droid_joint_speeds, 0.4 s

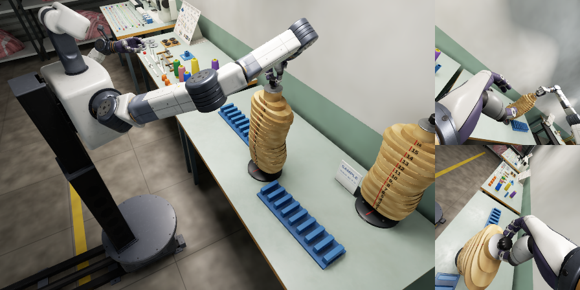R joints -56 129 63 42 141 -96 -73, 585 -459 497, 0 1 -100, 37 93 1, 36, tips 16 21 124, 24 72 125, 7 72 125, -10 40 66, -22 39 59. L joints -14 48 36 130 123 -50 43, 395 252 476, 0 -100 1, -100 0 -8, 44, tips 15 -17 125, 23 -76 126, 6 -77 125, -10 -40 66, -21 -39 59. Torso joints 685. Base. Camera -110 -998 998, 44 58 -69, 76 -65 -6

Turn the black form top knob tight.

[0.00, 0.00, 0.00, 0.00, 0.00, 0.00, 0.00, 0.74, -0.003, 0.011, 0.000, 0.000, -0.025, 0.000, 0.000, -0.011, 0.000, 0.000, 0.000, 0.000, 0.000, 0.000, 0.000, 0.00, 0.00, 0.01, 0.01, 0.00, 0.00, 0.00, 0.54, 0.000, 0.000, 0.000, 0.000, 0.000, 0.000, 0.000, 0.000, 0.000, 0.000, 0.000, 0.000, 0.000, 0.000, 0.000, 0.000, 0.000, 0.000, 0.000]
